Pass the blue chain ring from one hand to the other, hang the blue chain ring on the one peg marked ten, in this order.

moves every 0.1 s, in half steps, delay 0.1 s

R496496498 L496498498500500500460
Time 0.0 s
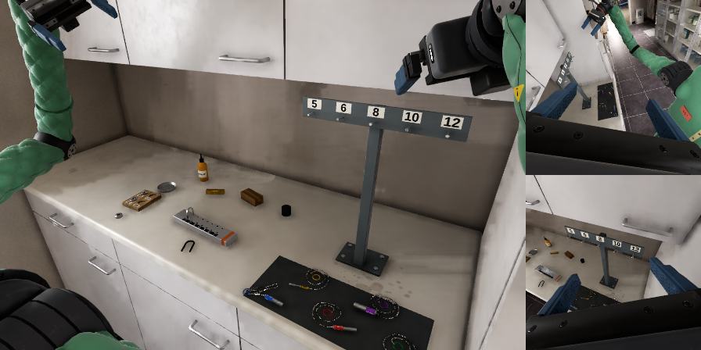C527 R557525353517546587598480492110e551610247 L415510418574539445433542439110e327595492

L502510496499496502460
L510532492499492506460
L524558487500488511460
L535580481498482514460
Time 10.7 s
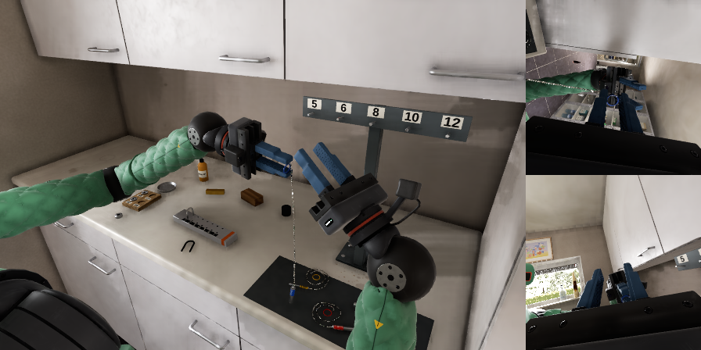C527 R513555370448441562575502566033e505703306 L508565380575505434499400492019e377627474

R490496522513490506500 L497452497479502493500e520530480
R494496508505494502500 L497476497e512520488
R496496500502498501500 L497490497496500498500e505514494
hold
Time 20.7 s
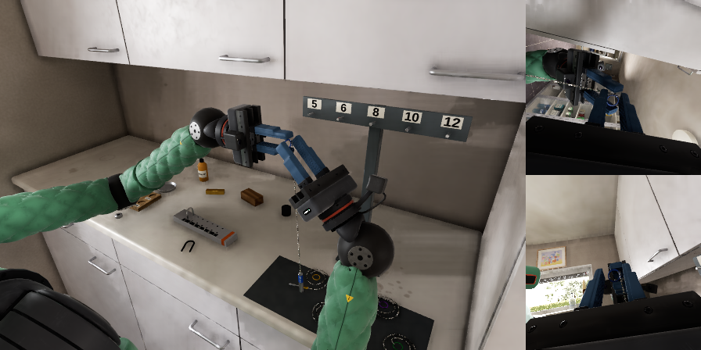C527 R507555379447434553571500571027e500706316 L508557380574493433495400505019e379630472

R496496498500500500497
hold
R496498498501500498497
hold
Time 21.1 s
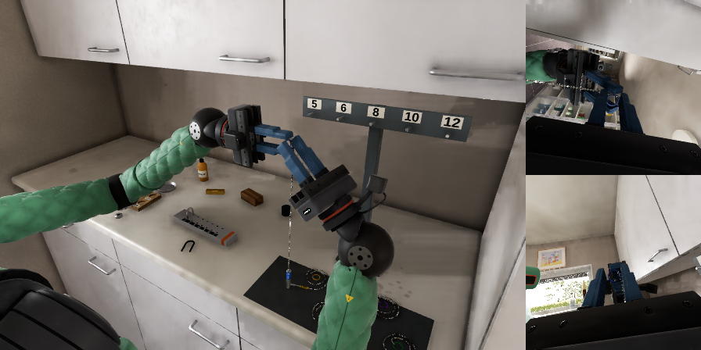C527 R507555379447434553571500571021e500706316 L508557380574493433495400505019e379630472

R496496498500500500497
hold
hold
hold
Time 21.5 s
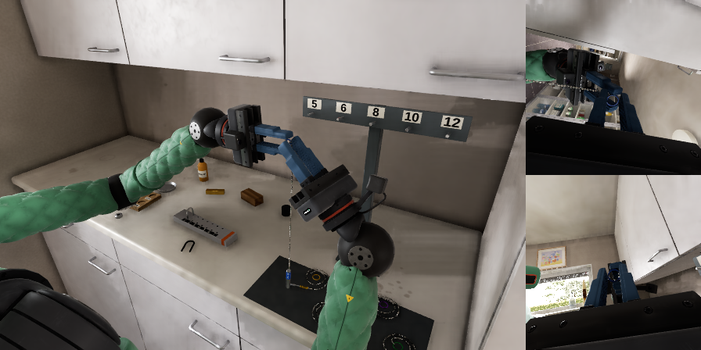C527 R507555379447434553571500571019e500706316 L508557380574493433495400505019e379630472

hold
hold
hold
hold
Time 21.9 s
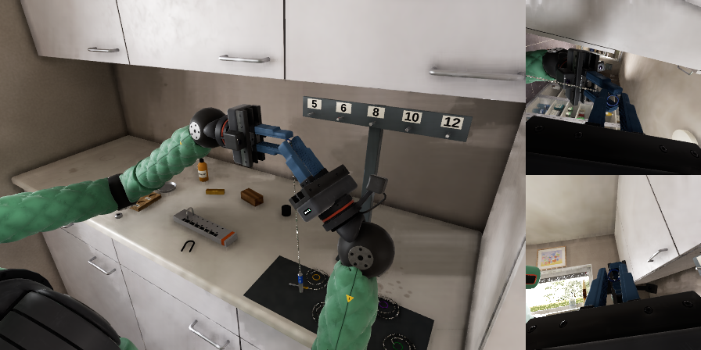C527 R507555379447434553571500571019e500706316 L508557380574493433495400505019e379630472

hold
hold
hold
hold
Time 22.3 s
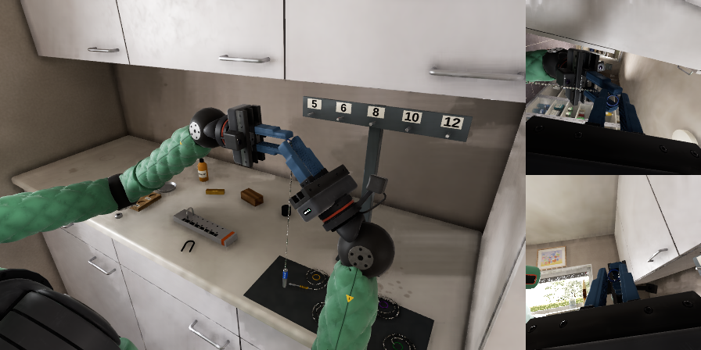C527 R507555379447434553571500571019e500706316 L508557380574493433495400505019e379630472

hold
hold
hold
hold
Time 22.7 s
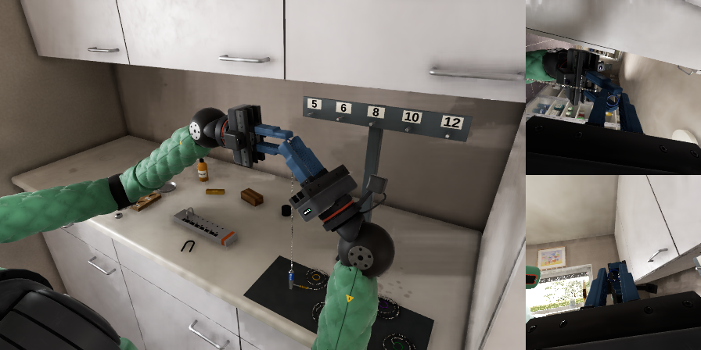C527 R507555379447434553571500571019e500706316 L508557380574493433495400505019e379630472

hold
hold
hold
L496498498500500500530
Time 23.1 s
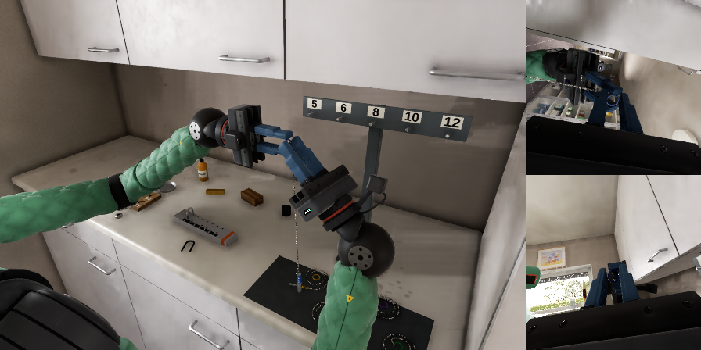C527 R507555379447434553571500571019e500706316 L508557380574493433495400505019e379630472

hold
hold
hold
hold
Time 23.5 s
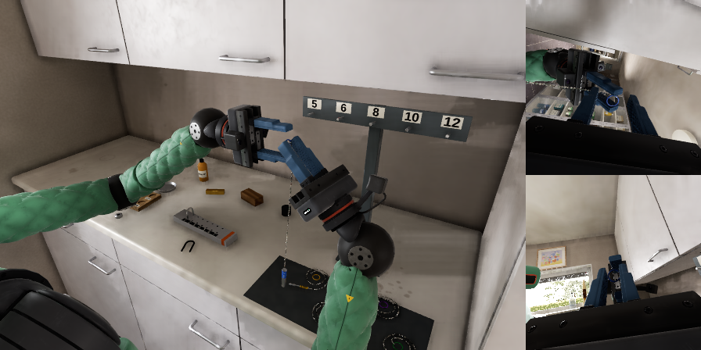C527 R507555379447434553571500571019e500706316 L508557380574493433495400505049e379630472

hold
hold
hold
L494494499
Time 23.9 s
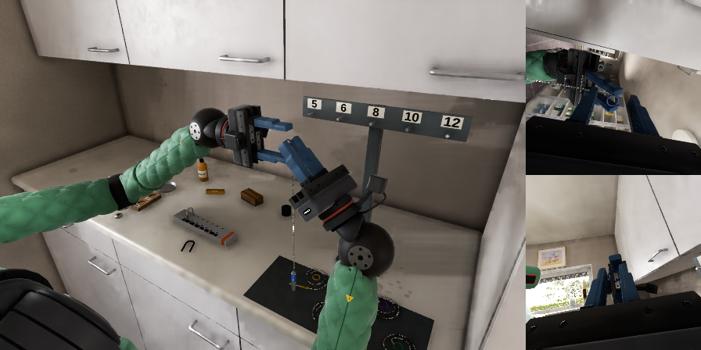C527 R507555379447434553571500571019e500706316 L508557380574493433495400505049e379630472

L485490504
R498496499500502500500 L474486510
R503496499498510499500 L462482516
R511496500494518499500 L453478521
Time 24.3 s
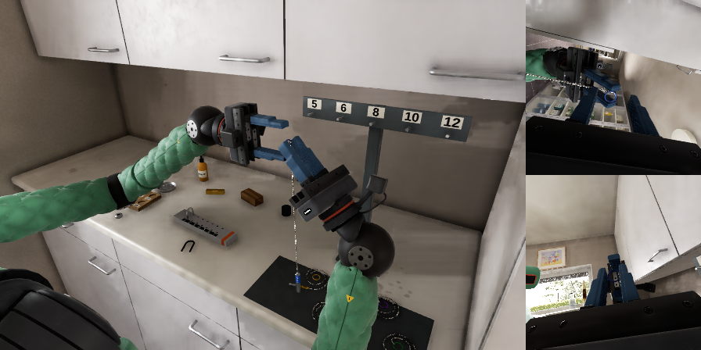C527 R507555379448434554572500570019e500706314 L505555382574493433495400505049e375629474

R517496501492526499500 L443472525
R523496502492532499500 L439468527
R532496506489536500500 L445472525
R541496507489536500500 L455476521
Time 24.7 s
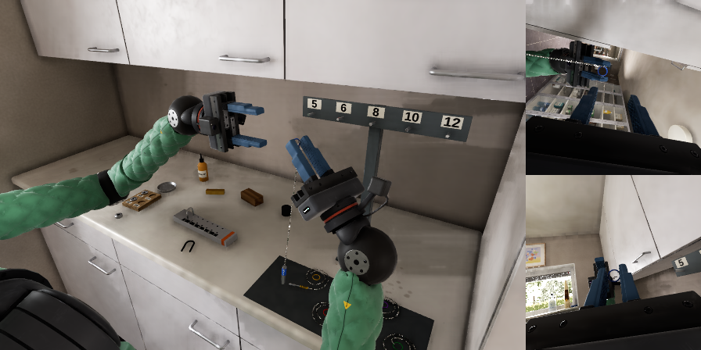C527 R512555380460438568585503553019e506703299 L493550388574493433495400505049e366628478

R548496506490536498500 L465482515
R553496509489536500500 L475486511
R559496509491536500500
R568496511491536500500
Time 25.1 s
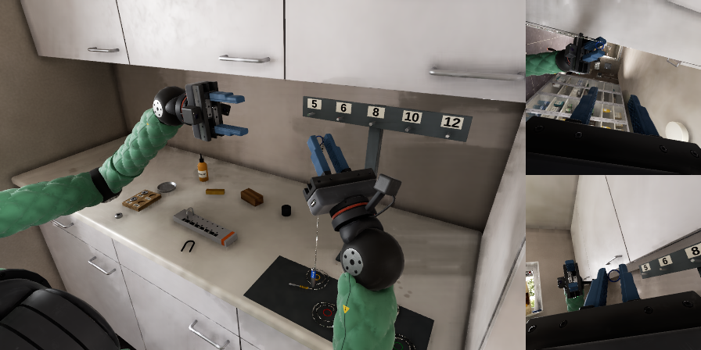C527 R524555382480445581596506527019e513696284 L487547391574493433495400505049e362627480

R573498513489536500500 L496498498
R575498514489536500500e527470475
R573496513489536500500
R567496513489536500500
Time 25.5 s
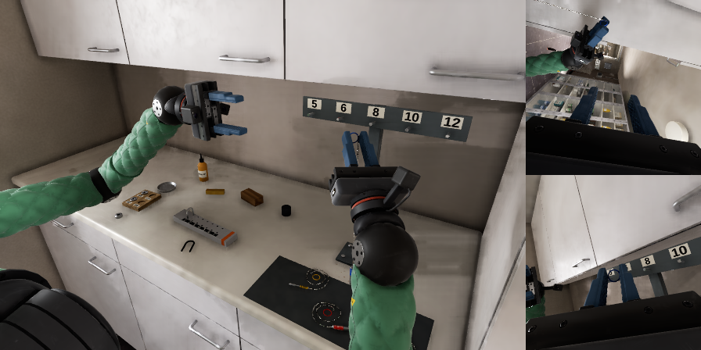C527 R541555385503452587600507500019e519689277 L487547391574493433495400505049e362628480

R559496511490534498500
R555496510489536500500
R548496506489538500500
R537496506491536500500
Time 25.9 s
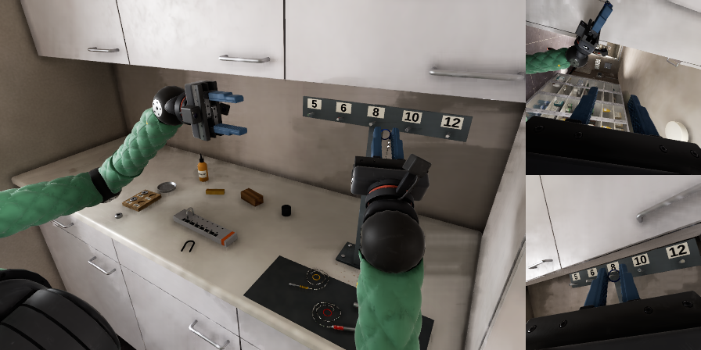C527 R555555388527459587596504473019e522688285 L487547391574493433495400505049e362628480

R531496505491534500500
R524496504489532500500
R517496501492526499500
R509496500496518500500
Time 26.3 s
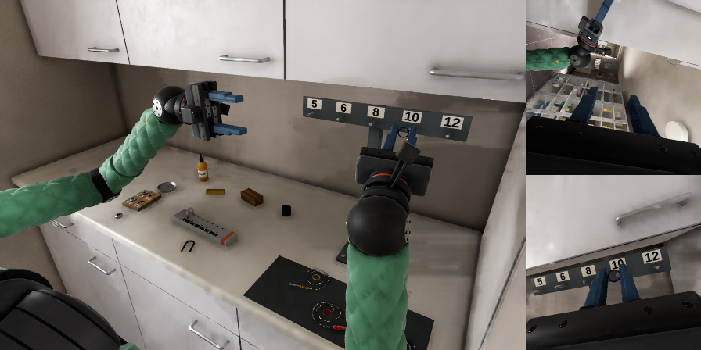C527 R562555389548464580586501449019e523688295 L487547391574493433495400505049e362627480

R503496499497510501500
hold
hold
hold
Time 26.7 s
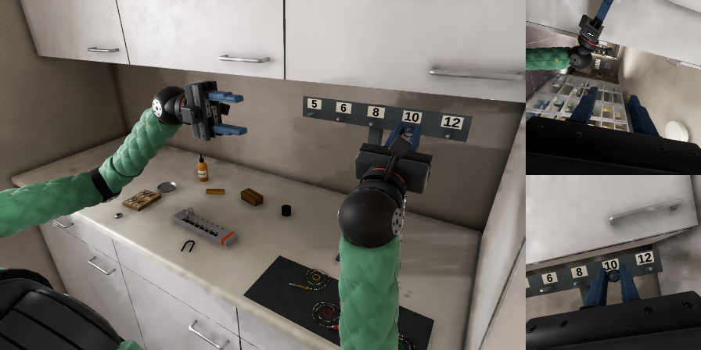C527 R563555389553466578583500444019e524688298 L487547391574493433495400505049e362627480

hold
hold
hold
R496496498
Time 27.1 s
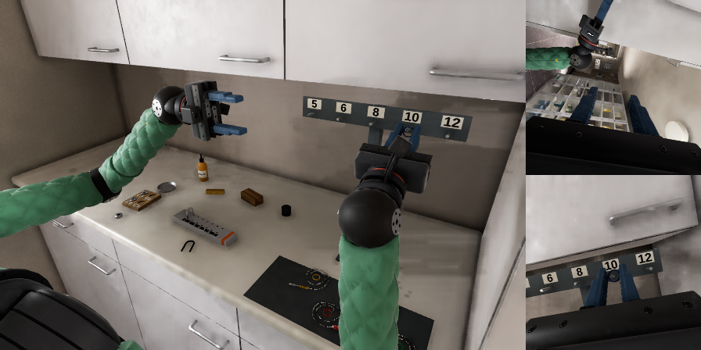C527 R563555389553466578583500444019e524688298 L487547391574493433495400505049e362627480

hold
hold
hold
R497498507
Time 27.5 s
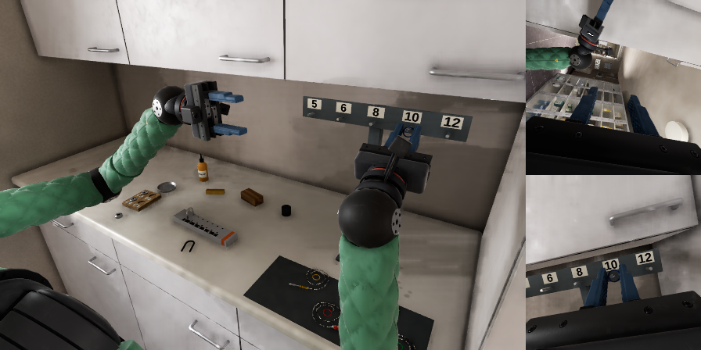C527 R563555389553466578583500444019e524688298 L487547391574493433495400505049e362627480

R496500514
R497500516
R498500514e497502507
R501498512e498502504
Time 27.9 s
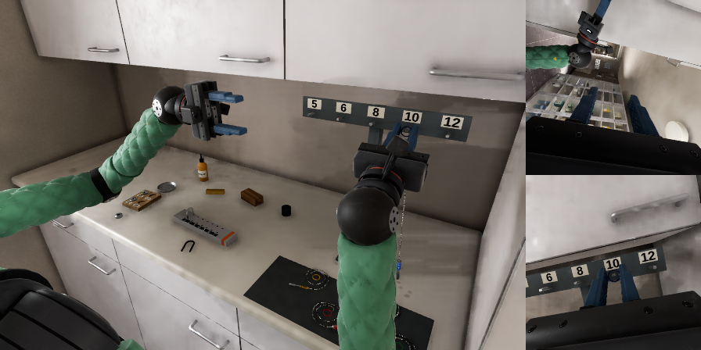C527 R564556392553466578583500444019e523689300 L487547391574493433495400505049e362627480

R504498511e499502506
R504498511
R504498511
R504498511
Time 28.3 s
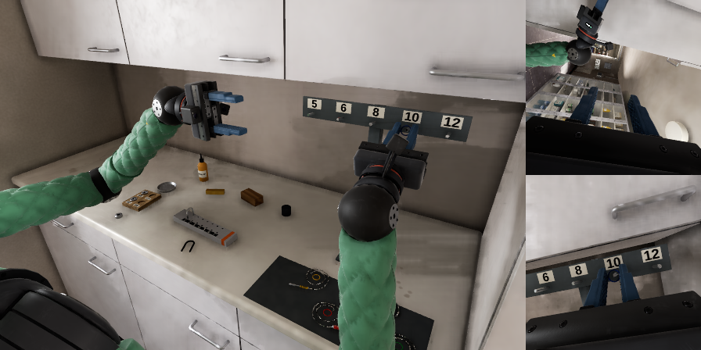C527 R565557395553466578583500444019e524688302 L487547391574493433495400505049e362627480

R504500511
R504502511
R505502509
R503500503
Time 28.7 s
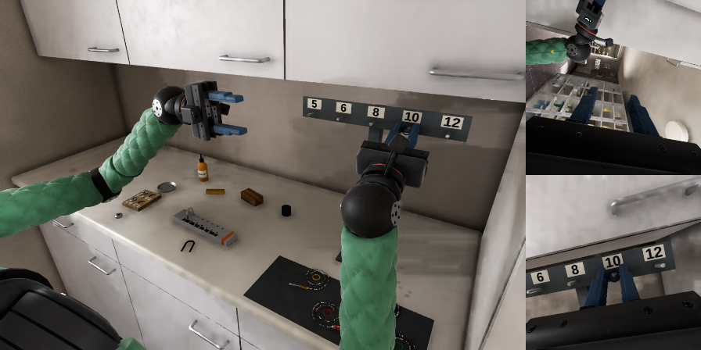C527 R567558398553466578583500444019e523689303 L487547391574493433495400505049e362627480

hold
R496496498
hold
hold
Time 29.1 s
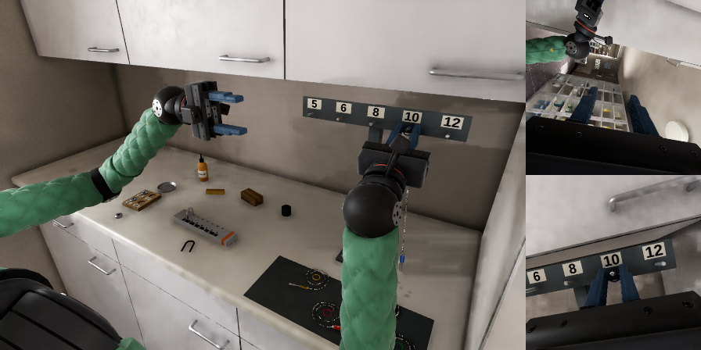C527 R567558398553466578583500444019e523689303 L487547391574493433495400505049e362627480

hold
hold
hold
hold
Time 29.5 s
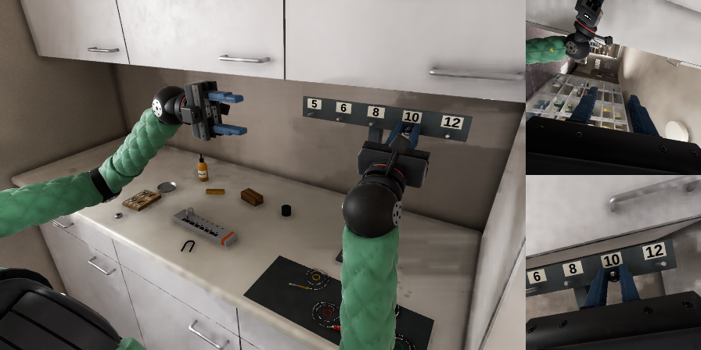C527 R567558398553466578583500444019e523689303 L487547391574493433495400505049e362627480

hold
hold
hold
hold
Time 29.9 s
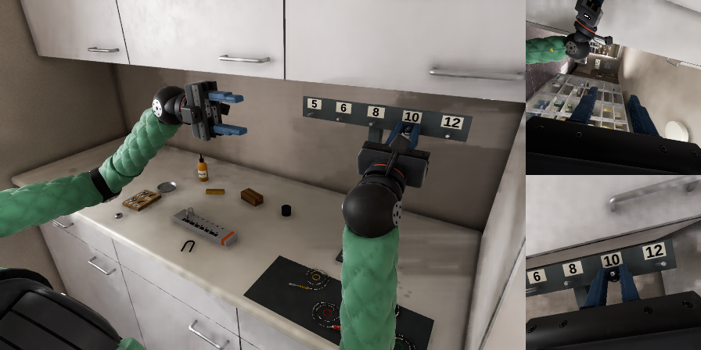C527 R567558398553466578583500444019e523689303 L487547391574493433495400505049e362627480

hold
R496496498501500498536
hold
hold
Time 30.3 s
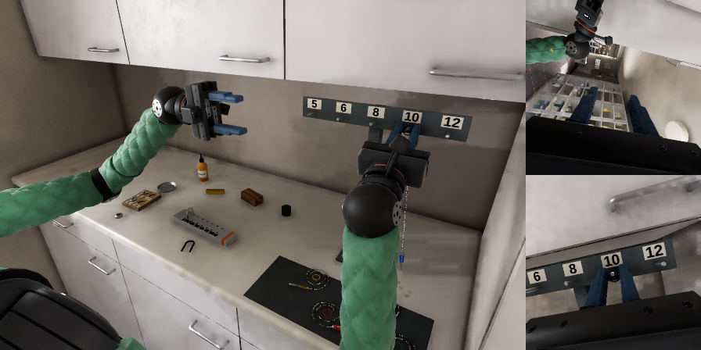C527 R567558398552466578583500444020e523689303 L487547391574493433495400505049e362627480

hold
hold
hold
R492496494
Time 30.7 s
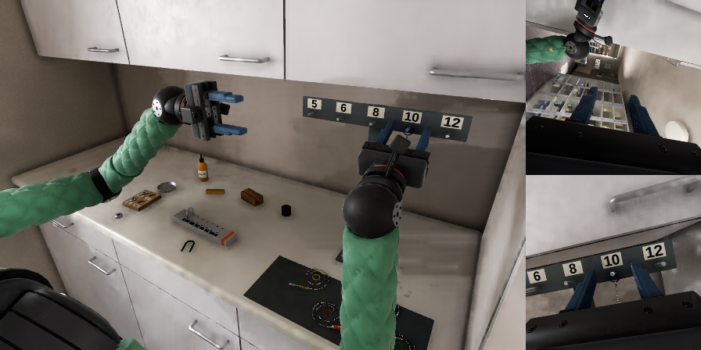C527 R567558398552465578583500444055e523689303 L487547391574493433495400505049e362627480

R481496478
R469496457
R453494435e484512458
R447494423e483512451
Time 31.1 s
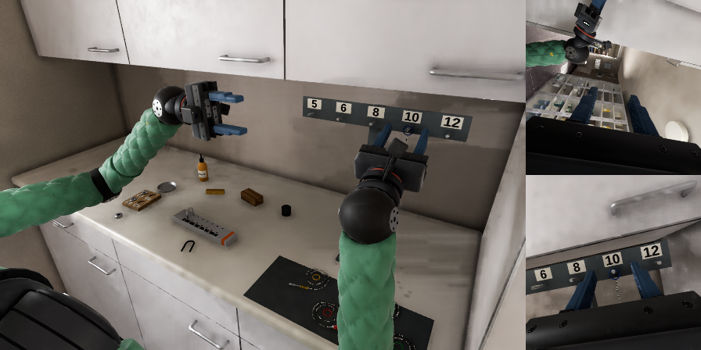C527 R563558392552465578583500444055e521691297 L487547391574493433495400505049e362627480

R456496436e483512464
R469496457e487510476
R484496482
hold
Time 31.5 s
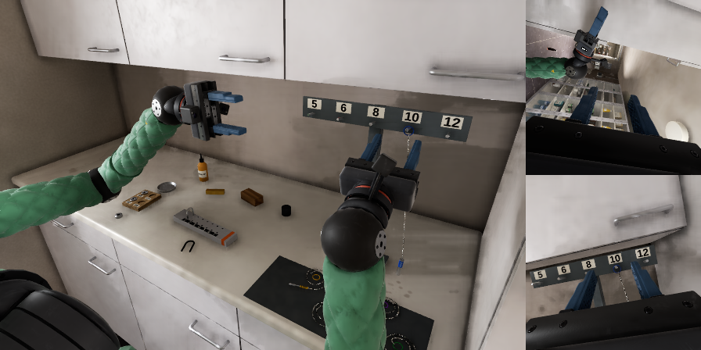C527 R555558380552465578583500444055e518692291 L487547391574493433495400505049e362628480

hold
hold
hold
hold
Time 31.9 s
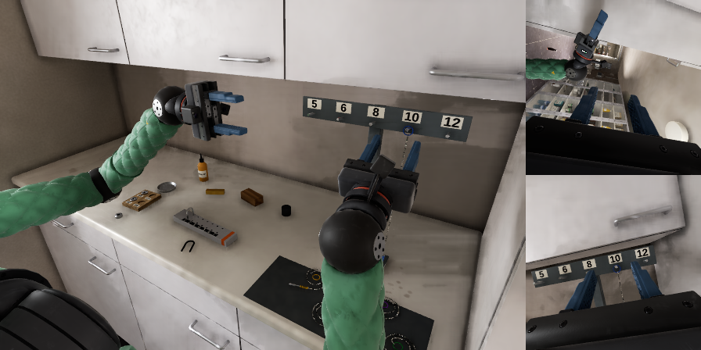C527 R555558380552465578583500444055e518692291 L487547391574493433495400505049e362627480

hold
hold
hold
hold
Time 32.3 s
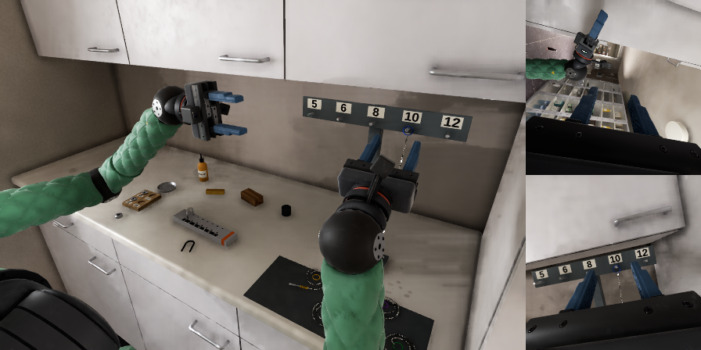C527 R555558380552465578583500444055e518692291 L487547391574493433495400505049e362627480

hold
hold
hold
hold
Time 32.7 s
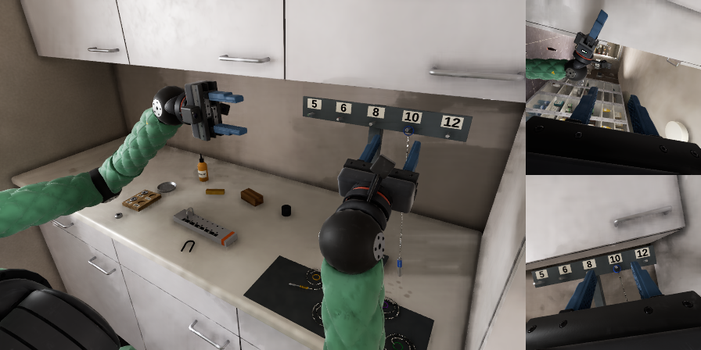C527 R555558380552465578583500444055e518692291 L487547391574493433495400505049e362627480

hold
hold
hold
hold
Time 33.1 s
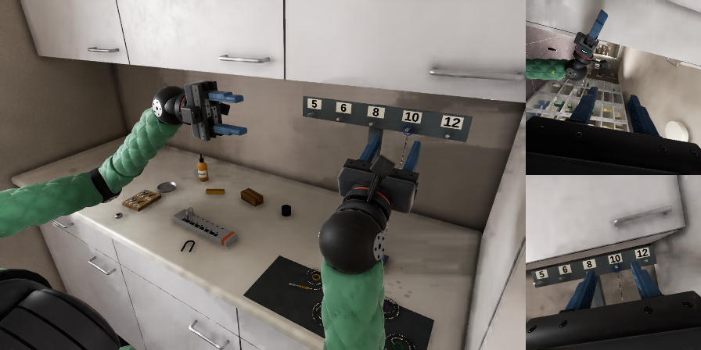C527 R555558380552465578583500444055e518692291 L487547391574493433495400505049e362627480

hold
hold
hold
hold
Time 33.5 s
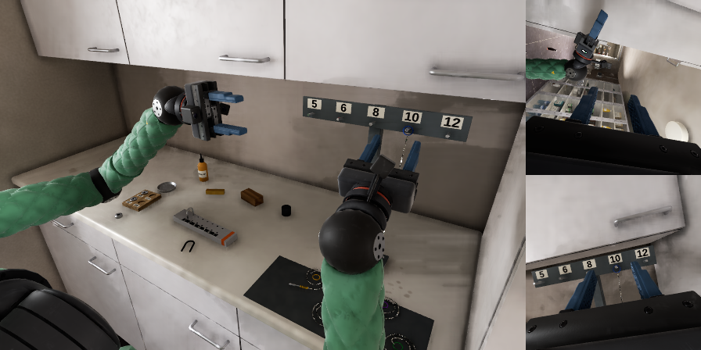C527 R555558380552465578583500444055e518692291 L487547391574493433495400505049e362627480

hold
hold
hold
hold
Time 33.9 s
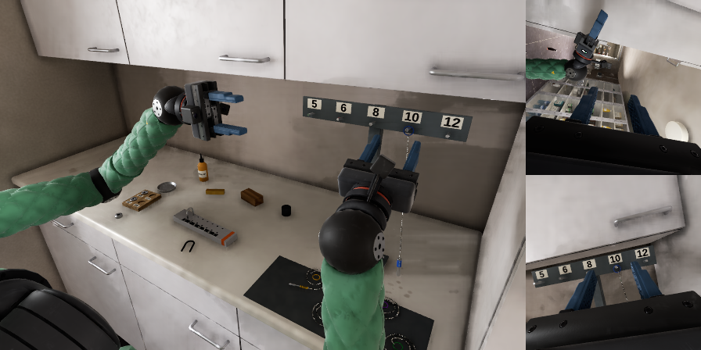C527 R555558380552465578583500444055e518692291 L487547391574493433495400505049e362627480

hold
hold
hold
hold
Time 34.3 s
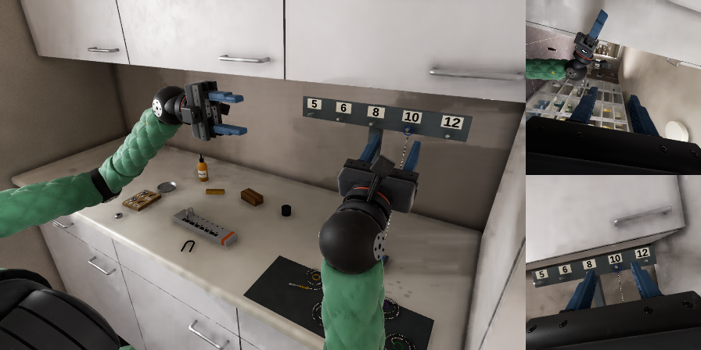C527 R555558380552465578583500444055e518692291 L487547391574493433495400505049e362627480

hold
hold
hold
hold
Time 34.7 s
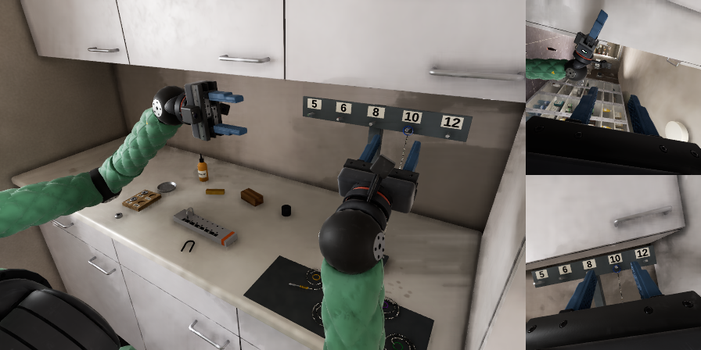C527 R555558380552465578583500444055e518692291 L487547391574493433495400505049e362627480

hold
hold
hold
hold
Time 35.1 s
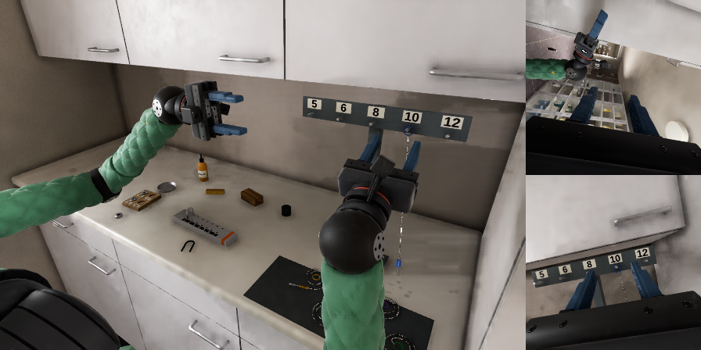C527 R555558380552465578583500444055e518692291 L487547391574493433495400505049e362627480

hold
hold
hold
hold
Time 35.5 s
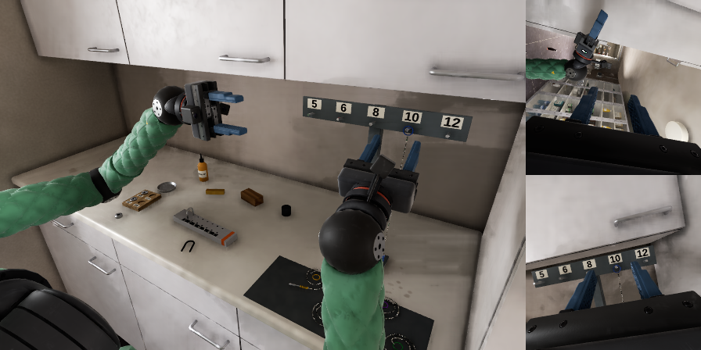C527 R555558380552465578583500444055e518692291 L487547391574493433495400505049e362627480

hold
hold
hold
hold
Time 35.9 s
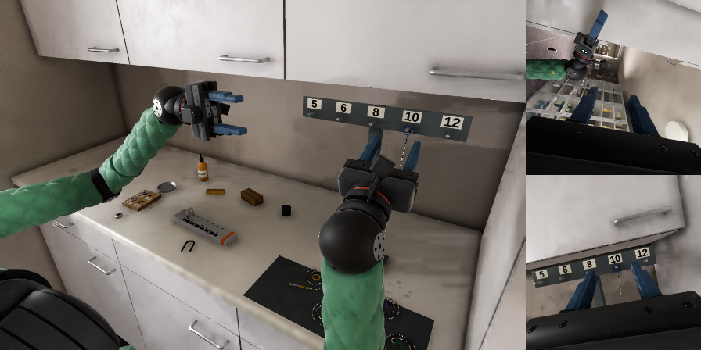C527 R555558380552465578583500444055e518692291 L487547391574493433495400505049e362627480

hold
hold
hold
hold
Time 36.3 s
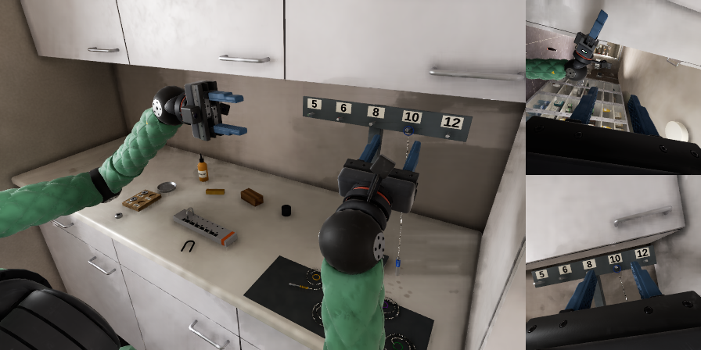C527 R555558380552465578583500444055e518692291 L487547391574493433495400505049e362627480

hold
hold
hold
hold
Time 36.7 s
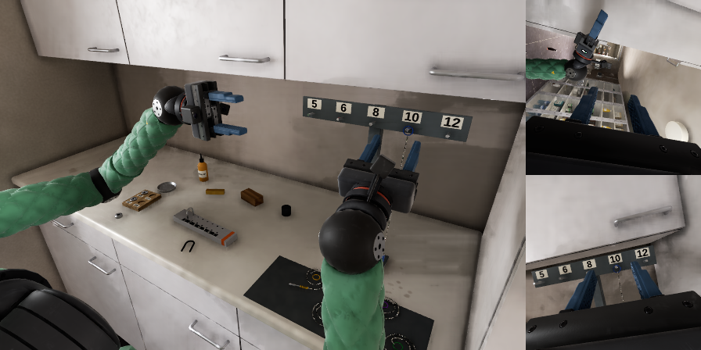C527 R555558380552465578583500444055e518692291 L487547391574493433495400505049e362627480

hold
hold
hold
hold
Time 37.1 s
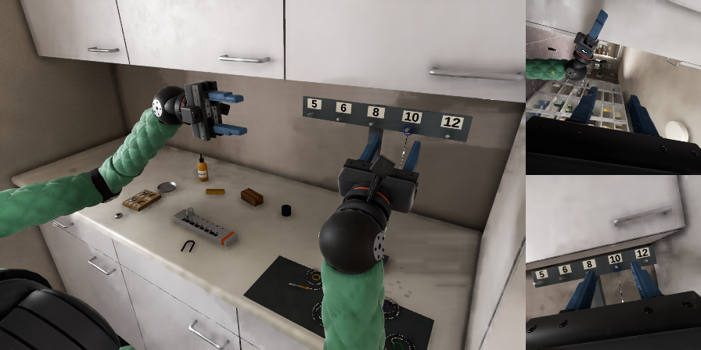C527 R555558380552465578583500444055e518692291 L487547391574493433495400505049e362627480

done
